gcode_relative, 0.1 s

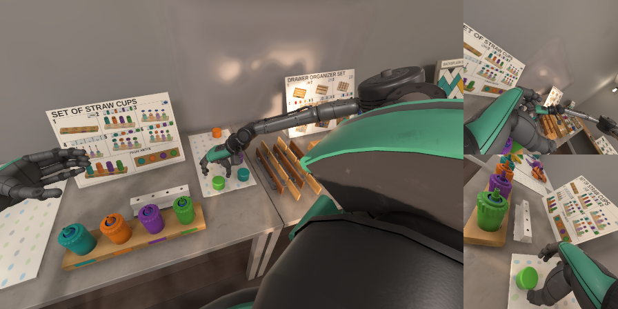R 436 -350 78, -1 0 -100, 84 55 0, 68, tips 15 6 124, 24 88 125, 6 88 125, -10 40 66, -22 39 59. L 453 -4 341, -59 -80 -6, -80 60 2, 82, tips 15 2 124, 21 -96 125, 4 -95 125, -12 -96 122, -27 -93 108. Base. Head -44 42. Camera 66 -59 612, 52 -51 -68, -70 -72 1

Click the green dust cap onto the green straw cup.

T1 G91 G1 X0.0 Y0.0 Z0.0 A0.0 B0.0 C0.0 S68.1
T2 G91 G1 X0.0 Y0.0 Z0.0 A0.0 B0.0 C0.0 S82.0
